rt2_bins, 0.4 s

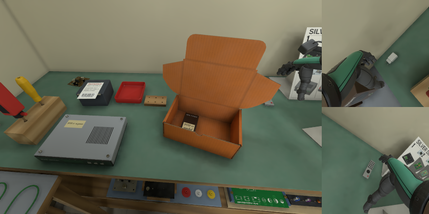R 628 -398 129, 0 1 -100, 100 -8 0, 96, tips 15 -33 109, 21 127 110, 4 127 111, -12 127 108, -30 123 86. L 335 668 171, -1 -8 -100, -19 -98 8, 71, tips 15 -3 125, 21 -90 126, 4 -90 126, -12 -91 122, -27 -92 108. Base. Head 7 34. Camera 162 10 437, 71 10 -70, 12 -99 -2

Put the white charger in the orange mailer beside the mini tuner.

0 183 119 108 128 129 123 0 128 128 128 128 128 128 128 128 128 128 128 128 128 128 128 178 173 89 123 128 171 65 128 128 128 128 128 128 128 128 128 128 128 128 128 128 128 128 128 128 128 128
